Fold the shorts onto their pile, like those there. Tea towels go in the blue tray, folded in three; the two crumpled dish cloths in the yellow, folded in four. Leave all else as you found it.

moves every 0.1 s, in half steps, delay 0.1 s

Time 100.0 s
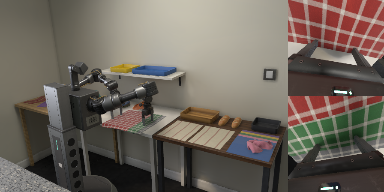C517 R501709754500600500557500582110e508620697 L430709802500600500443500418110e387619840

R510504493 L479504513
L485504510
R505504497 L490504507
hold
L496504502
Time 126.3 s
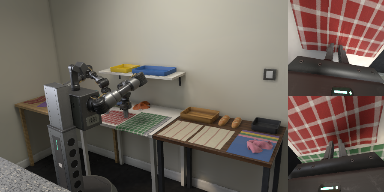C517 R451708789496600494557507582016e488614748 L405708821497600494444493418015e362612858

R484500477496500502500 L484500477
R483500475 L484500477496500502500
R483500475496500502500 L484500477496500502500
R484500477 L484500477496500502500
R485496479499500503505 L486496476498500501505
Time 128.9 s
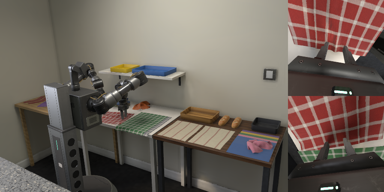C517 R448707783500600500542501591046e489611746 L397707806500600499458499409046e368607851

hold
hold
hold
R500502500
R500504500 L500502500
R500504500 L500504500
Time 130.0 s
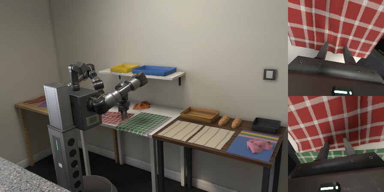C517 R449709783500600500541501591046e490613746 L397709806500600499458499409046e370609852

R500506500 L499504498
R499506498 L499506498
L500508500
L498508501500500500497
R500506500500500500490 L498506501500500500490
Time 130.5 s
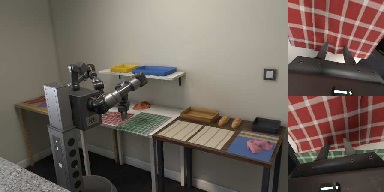C517 R448709783500600500541500591046e490614746 L397709806500600500458500409046e370610851

R500506500500500500490
R500506500498500501490 L500504500
hold
hold
hold
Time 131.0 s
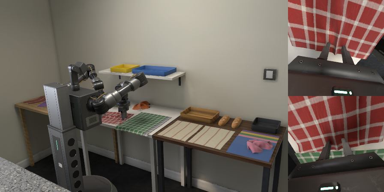C517 R448709783500600499541501591036e490614747 L397709806500600500458500409036e370610851

R500504500500500500493 L500506500498500501492
hold
R500506500 L500504500
L500504500500500500500
hold
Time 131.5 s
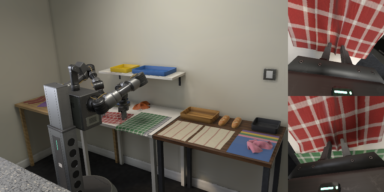C517 R448709783500600500541500591029e489613747 L397709806500600500458500409029e370610852

hold
R500506500501500502492 L500506500500500500492
hold
L500504500
R500504500
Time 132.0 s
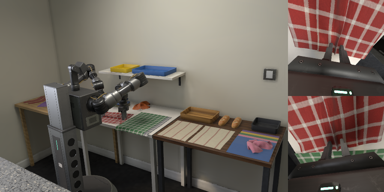C517 R448709783500600500541500591021e490614746 L397709806500600500458500409021e370610851

R500506500498500501491 L500504500498500501492
hold
L500506500
R500504500500500500500
R500506500500500500494 L500504500500500500493
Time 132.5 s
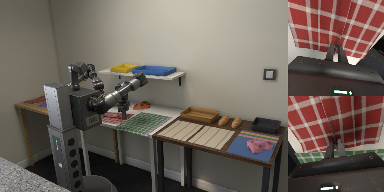C517 R448709783500600500541500591013e490614747 L397709806500600500458500409014e370610851

R500506500500500500494 L498504501500500500493
R502506499500500500495 L498506501500500500495
hold
R500504500
L500504500
R500506500
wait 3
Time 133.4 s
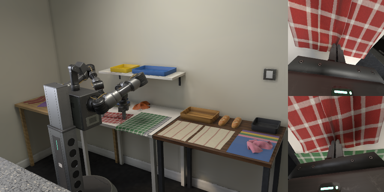C517 R448709783500600500541500591002e490614747 L397709806500600500458500409002e370610851

R502496499 L498494501
R502484499 L499484503
R502468499 L501468502
R500456500 L501458502
R500450500 L498450501
R503450501 L499450503
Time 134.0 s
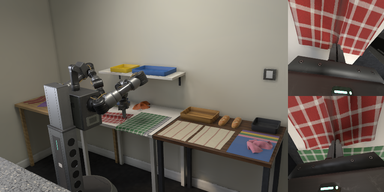C517 R449704783500600500541500591002e489610745 L397704806500600500458500409002e367606851

R504450503 L502450504499498498500
R504452503501498502500 L502452504
R502454504 L502454504
R504456504 L503456505
R505458506e488468486 L505458506503500501500e480466488
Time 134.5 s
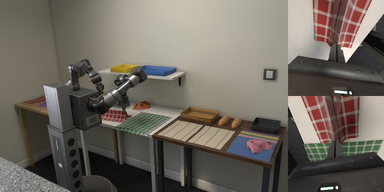C517 R449692784499600500540500591002e488602740 L398692807501600499459500409002e361597850

R506460508502500499500 L506460508e480468488
R507460510 L507460510e480470488
R510458511504500498500 L508458512502500499500
R509458513 L509460513504500498500
R509460513503500496500e482466487 L509458513
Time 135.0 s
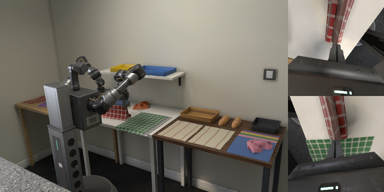C517 R451682786500600502540499591002e486596736 L399682809501600501459501409002e355590848

R509460513e474456484 L508460512502500499500
R508458512504500498500e476458483 L509458513504500498500
R507456510 L506458512
R509456509504500498500 L507456510504500498500
R509454509 L508454507504500498500
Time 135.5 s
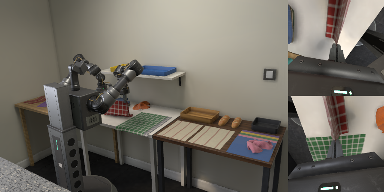C517 R453671789501600504540496591002e481587732 L401671812502600503459504409002e351584845

R509450509504500498500 L506450508504500500500
R506446508504502498500 L506446508504500500500
R507444505505500497500e472464476 L508442507505500497500e480466470
R508440507505500497500e463454472 L508440507505500497500e474458462
R510440506505500497500e466458472 L507440505505500497500e472454454
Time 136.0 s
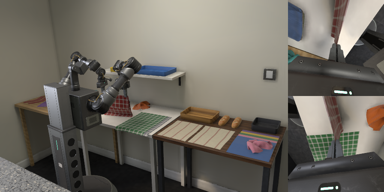C517 R455659791502600507541493591002e477581728 L403659814503600506459507409002e347577840

R507442505505500497500e474468480 L507442505505500497500e477460455
R509446504505500497500 L508446507505500497500e483468462
R509450504 L508452507504500500500
R507456505504500498500 L504456504504500500500
R504464504 L504464504
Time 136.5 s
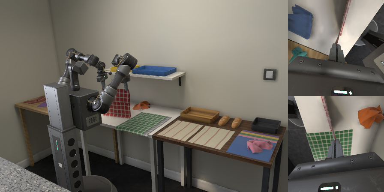C517 R457645792504599511540488591002e470573723 L405645816505599510459511409002e342568830

R504472503 L504472503504500498500
L501486502
R503496501
R500500500502500499500
L500500500
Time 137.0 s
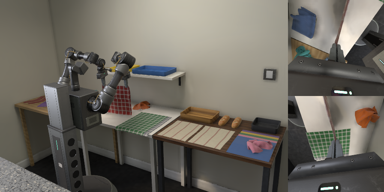C517 R458639793505599512540487591002e468571722 L406639816506599512459514410002e341566826

hold
hold
R502498499 L500498500
R502494499 L500494500
R500486500e498484501 L500488500e498486501
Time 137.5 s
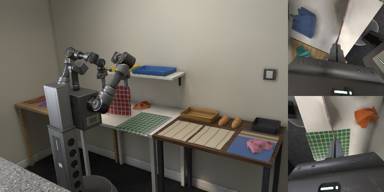C517 R458639793505599513540486591002e468571721 L406639816506599512459514410002e341566826

R500478500e498476501 L498480501e499476503
R500470500e499468503 L498470501e499468503
R500466500e501464502 L498464501e501464502
R500458500e500456500 L500458500e500456500
R500452500e498452501 L500452500e499452498
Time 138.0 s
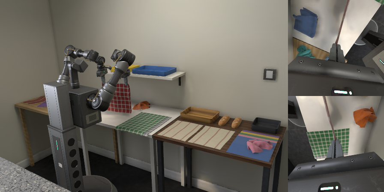C517 R458633793505599513540486591002e468565721 L406633816506599512459514410002e340560826

R499444498e496450500 L499446498e497450495
R499444498e495450498 L500444500e497450495
R500446500e496450500 L500446500e498452496
R502452499e498454501 L500452500e500454500
R502456499e501454502 L500454500e498454501
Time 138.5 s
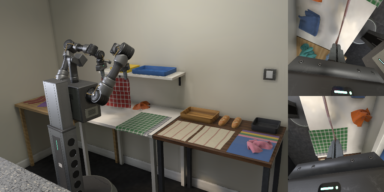C517 R458620793505599513540486591002e467553721 L406620816506599512459514410002e340548826

R500456500e501454502 L500456500e498454501
R500454500e498454501 L498454501e498454501
R500454500e498456501 L498456501e500456500
R500454500e498456501 L500454500e500456500
R500456500e498456501 L500456500e500456500
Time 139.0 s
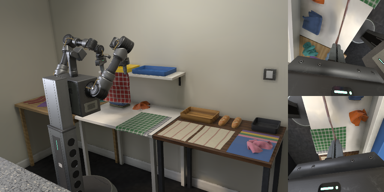C517 R458609793505599513540486591002e467541721 L406609816506599512459514410002e340537826

R500456500e500454500 L500456500e500454500
R500454500e500454500 L500454500e500454500
R500454500e501454502 L500452500e500454500
R500456500e501456502 L499454498e498454501
R499456498e501454502 L497456499e498454501
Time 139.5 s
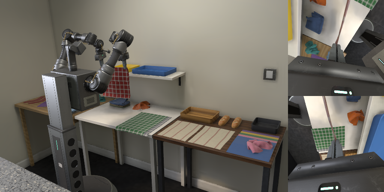C517 R458598793505599513540486591002e467530721 L406598816506599512459514410002e340526826

R501454497e500454500 L498454501e498454501
R502452499e500454500 L500454500e500454500
R500454500e498454501 L500456500e500454500
R500454500e498452501 L500454500e499454498
R500454500e498454501 L500454500e500454500
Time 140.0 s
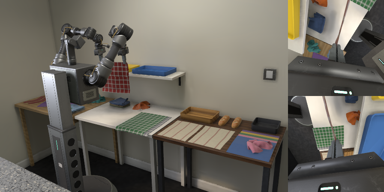C517 R458587793505599513540486591002e467519721 L406587816506599512459514410002e340515826

R500456500e501456502 L500454500e500456500
R500454500e498456501 L498454501e500456500
R500456500e500456500 L498456501e498456501
R500454500e498454501 L499456498e497454499
R499454498e500454500 L499454498e500454500
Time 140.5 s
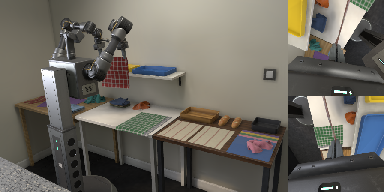C517 R458576793505599513540486591002e467508721 L406576816506599512459514410002e340504826

R501454497e500454500 L500454500e500454500
R501456497e501456502 L500456500e500456500
R500458500e501456502 L500458500e500456500
R500456500e499456503 L500456500e500456500
R500456500e498454501 L498456501e498456501
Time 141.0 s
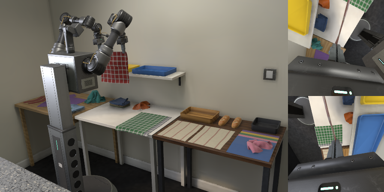C517 R458565793505599513540486591002e467497721 L406565816506599512459514410002e340492826

R500456500e498456501 L498456501e498456501
R500456500e500456500 L498456501e498456501
R500454500e501456502 L500454500e500454500
R502456499e501454502 L500456500e501454502
R502462499e504456503 L500462500e502456504
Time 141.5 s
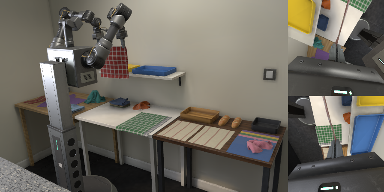C517 R458554793505599513540486591002e467486721 L406554816506599512459514410002e340482826

R500472500e505464502 L499470498e503464505
R500478500e504474503 L500478500e500474504
R500486500e500484500 L500486500e501484502
R500492500e498492501 Le497492499
hold
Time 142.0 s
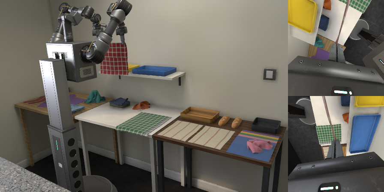C517 R458547793505599513540486591002e468478721 L406547816506599512459514410002e341474827

hold
hold
hold
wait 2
B501500498
B507500488
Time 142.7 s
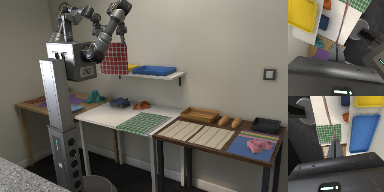C517 R458547793505599513540486591002e468478721 L406547816506599512459514410002e341473826

B518500470
R506502499 B528499453
B533498444
R519506502 L518504504 B532498446
B525499459
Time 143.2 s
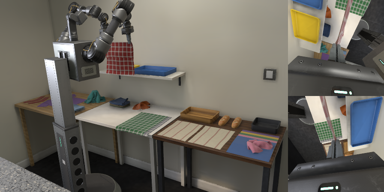C517 R475547786507599512553486584002e474478715 L427547817508599511447514417002e360473835

B515500477
R479490495
L471492497
hold
hold
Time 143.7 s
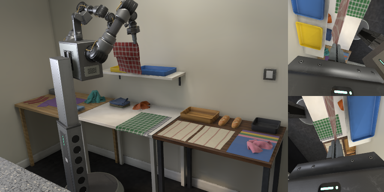C517 R482546782508599512557486581002e478478710 L436546816508599511442514420002e374473839

hold
hold
hold
R496498497
hold
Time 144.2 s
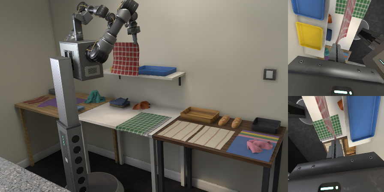C517 R484547783507599512558487581002e478478711 L438547816508599511442513420002e374473839

hold
hold
hold
hold
hold
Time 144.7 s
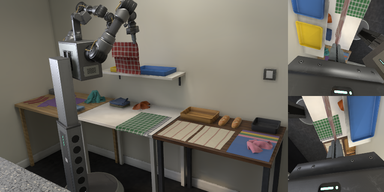C517 R482547783508599512557486581002e478478711 L436547816508599511442514420002e374473839

hold
hold
hold
hold
hold
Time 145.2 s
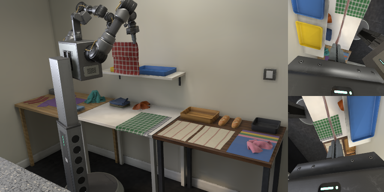C517 R482547783508599512557486581002e478478711 L436547816508599511442514420002e374473839

hold
hold
hold
hold
hold
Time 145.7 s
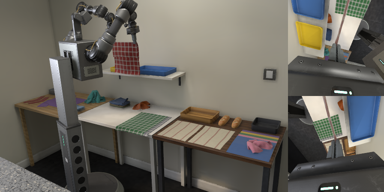C517 R482547783507599512557486581002e478478711 L436547816508599511442514420002e374473839

L500500500
hold
hold
hold
hold
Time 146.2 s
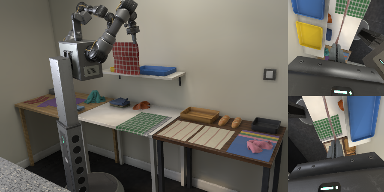C517 R482547783507599512557486581002e478478711 L436547816508599511442514420002e374473839

hold
hold
hold
hold
hold
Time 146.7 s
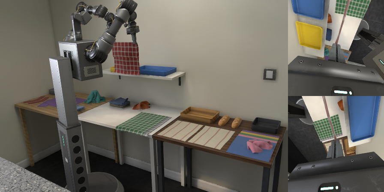C517 R482547783508599512557486581002e478478711 L436547816508599511442514420002e374473839

hold
hold
hold
hold
hold
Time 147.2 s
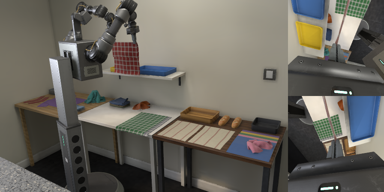C517 R482547783508599512557486581002e478478711 L436547816508599511442514420002e374473839

hold
hold
R505498502 L505498502
R511496504502500499500 L511496504502500499500
R519496506 L518496504
R523494506503500496500 L522494504504500498500
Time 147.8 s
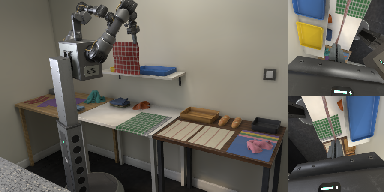C517 R483546783508599512557486581002e478478711 L437546817508599511442514420002e375473839

R528494506503500496500 L525494505504498498500
R529492508504500496500 L528492506505498497500
R531490509 L530492507e509492473
R532490511504500496500 L533490508504500496500e504488464
R534490510504500496500 L533490508504500496500e508490467
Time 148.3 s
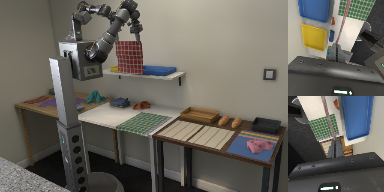C517 R490544785510598515557482580002e478478711 L444545818510599514443517420002e378473834

R535492511504498496500 L533490508504500496500e515496472
R535490511505498497500 L536492509505500497500
R538492512505500497500 L539492510505498497500
R538492512504500496500 L538494512505498497500
R536494513504500496500 L535494511504498496500
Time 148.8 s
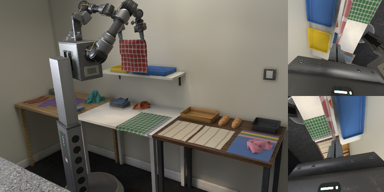C517 R499542788513597519556478580002e479479712 L453542820512598518444522420002e382472827

R533496512504500496500 L533496512504500496500
R531496513504500496500 L530496511504500496500
R530496514 L530496511505500497500
R530498514504500498500 L530498511505500497500
R531500513505500497500 L530500511
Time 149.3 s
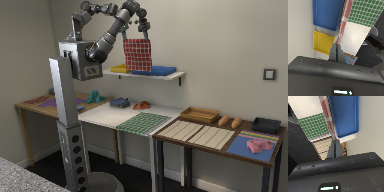C517 R507541791515596521555474579002e480480715 L461542823515596522445526421002e388473823

R534500514 L533500512503500496500
R534498514505500497500 L534498514504500496500
R535498516504500496500 L535498516
R532498515504500496500 L533498517505500497500
R532498515 L532498515505500497500
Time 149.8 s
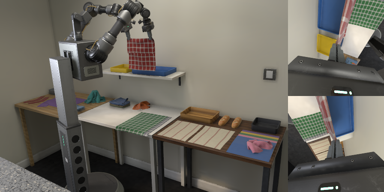C517 R516541795518595525554469578002e481482718 L469541827517596524446530421002e393476819

R530498516504500498500 L530500516505500497500
R530498516505500497500 L530500516503500496500
R528500515e501504511 L528500515503500496500
R525500514504500496500 L525498514504500496500
R521498514 L521498514
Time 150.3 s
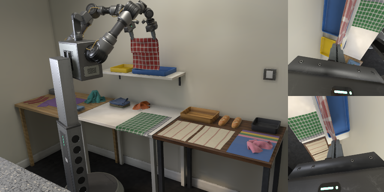C517 R523541799519594528553466578002e482484722 L477541831519594527447533422002e399479816

R518498513503500496500 L518498513504500498500
R517498512504500498500 L517500512504500498500
R515500512504500498500 L515500512505500497500
R514502511504500498500 L514502511
R513504512504500498500 L513504512503500496500
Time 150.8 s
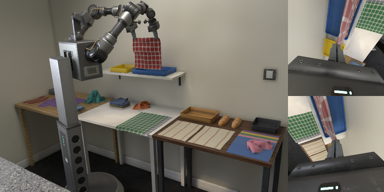C517 R528541802521593530552463577002e482486724 L481541834521593531447537423002e402481815

R513506512504500498500 L513506512503500496500
R511506512504500498500 L510506511
R510506511503500496500 L509506509504500498500
R508506507 L509506509
R507508505504500498500 L505508506504500498500
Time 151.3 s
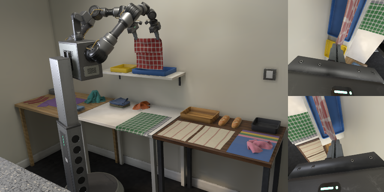C517 R531543805523592532552460576002e484488726 L484543836522592533448539424002e404483815

R504508504 L504508504
R504510503 L502510504
R502512504 L502512504502500499500
R500516504502500499500 L502518504
R499518503 L501520502
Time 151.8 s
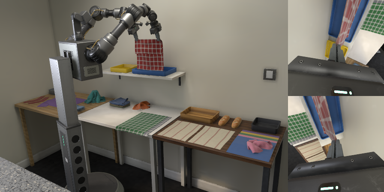C517 R532545806523591534552459575002e485489726 L485546837523591534448541425002e405484816

R501522502 L501520502
R502522499 L500520500
R500520500 L500520500501500497500
R500518500502500499500 L501520502
R499514503 L499516503
